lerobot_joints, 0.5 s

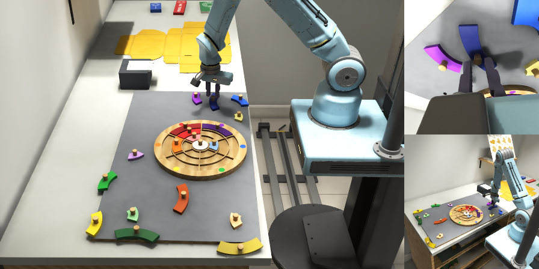R joints 3 39 -22 122 27 29 50, 463 -148 52, 0 0 -100, -94 34 0, 21. Torso joints 520. Base. Camera 461 1224 859, 2 -81 -58, -100 -2 0
{"j1.pos": 3.2, "j2.pos": 39.2, "j3.pos": -22.0, "j4.pos": 121.5, "j5.pos": 26.7, "j6.pos": 29.2, "j7.pos": 50.1, "grip.pos": 29, "t1.pos": 520.1, "forward.pos": 0.0, "left.pos": 0.0, "turn_left.pos": 0.0}

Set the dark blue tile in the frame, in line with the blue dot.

{"j1.pos": 4.9, "j2.pos": 40.1, "j3.pos": -19.9, "j4.pos": 122.4, "j5.pos": 29.2, "j6.pos": 26.1, "j7.pos": 49.1, "grip.pos": 0, "t1.pos": 520.2, "forward.pos": 0.0, "left.pos": 0.0, "turn_left.pos": 0.0}
